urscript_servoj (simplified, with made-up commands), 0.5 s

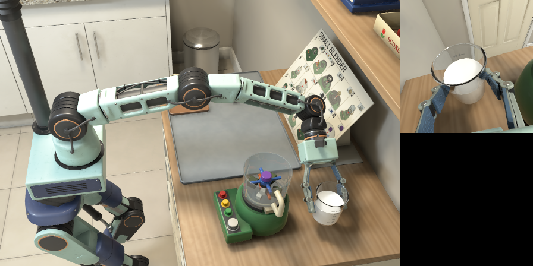R joints 4 72 -2 38 -57 75 104, 717 -294 87, -1 -83 -56, -100 1 1, 79. Torso joints 336. Base. Camera 246 -964 1080, 12 71 -70, 99 -16 0
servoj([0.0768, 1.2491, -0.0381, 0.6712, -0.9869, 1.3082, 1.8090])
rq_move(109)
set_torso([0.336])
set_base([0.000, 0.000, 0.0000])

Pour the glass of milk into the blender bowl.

servoj([0.0747, 1.0841, 0.0003, 0.7321, -1.0021, 1.3869, 1.7351])
rq_move(126)
set_torso([0.335])
